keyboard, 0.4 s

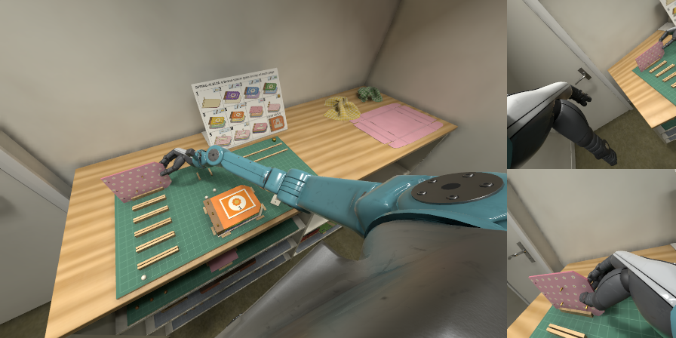R -321 471 435, -80 42 -43, -47 -1 88, 16, tips 15 31 124, 21 62 126, 4 63 125. L -515 160 -88, 0 100 0, 60 0 -80, 96, tips 15 12 123, 21 -106 124, 4 -106 125. Base. Head -37 47. Camera 571, 0 73 68, 100 0 0

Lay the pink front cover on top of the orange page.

R> x13 thumb 0 6 0 index 0 -9 -1 middle 0 -6 0
